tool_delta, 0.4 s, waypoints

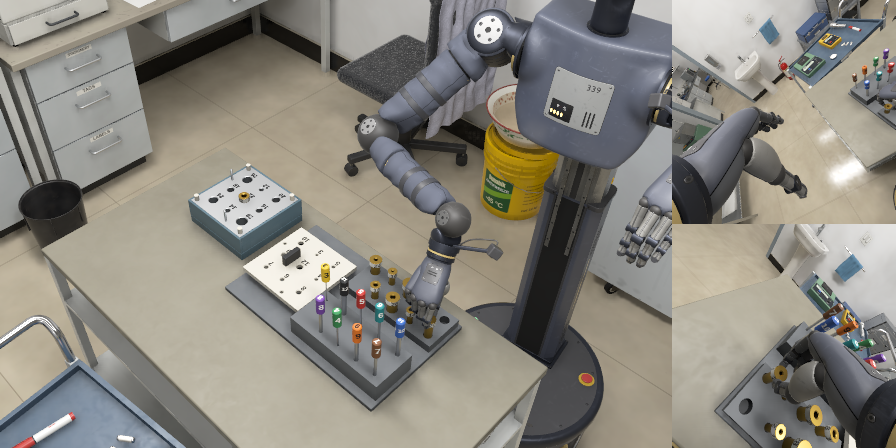R 199 1203 979, 0 100 0, -50 0 -87, 9, tips 15 29 124, 15 63 126, 7 44 67, -10 40 60, -21 40 54. L 492 803 825, 0 100 0, 75 0 67, 96, tips 15 12 123, 21 -106 124, 4 -106 125, -13 -107 122, -28 -104 102. Base. Camera 2143, 0 69 73, 100 0 0

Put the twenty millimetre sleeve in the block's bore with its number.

R461486432500500501491t502514496i503486495m500501497r500501497l500501498 L500500500 B500500500
